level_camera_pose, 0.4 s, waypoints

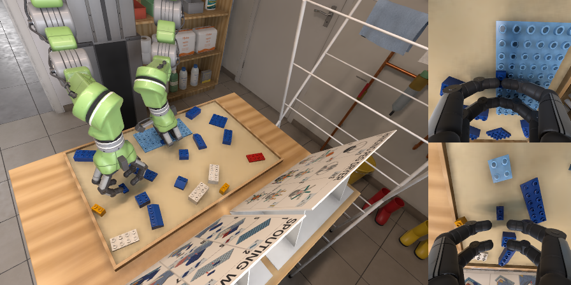R -168 555 343, 8 99 -8, 71 0 70, 22, tips 18 -19 131, 18 19 130, -18 19 130, -18 -19 130. L -72 587 564, 19 97 14, -61 1 79, 2, tips 18 10 128, 18 -8 129, -18 -5 130, -18 6 130. Base. Camera 1448, 11 71 69, 99 -15 0
R458639336508599492571500570022t500500500i500500500m500500500r500500500 L482647391519597514439501579002t500500500i500500500m500500500r500500500 B500500500

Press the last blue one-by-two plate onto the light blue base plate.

R458639335508599492571500570022 L482648391520597515439500579000t500496500i500505499m500505497r500495497
